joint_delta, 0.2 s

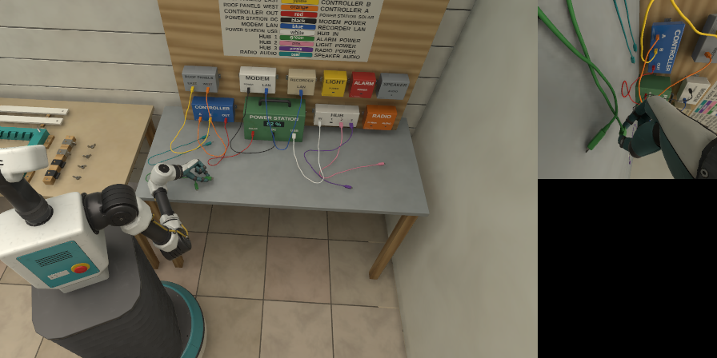R joints -5 18 101 -42 -82 18, 337 -488 863, -38 -68 -63, 86 -51 3, 5, tips 15 32 124, 17 60 125, 6 45 63, -10 43 56, -22 42 51. Torso joints 373. Base. Camera -683 -365 2168, 56 -23 -80, -37 -93 1

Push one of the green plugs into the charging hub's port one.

R501499499499499499495t501508498i501492497m500500500r500500500l500500500 B500500500
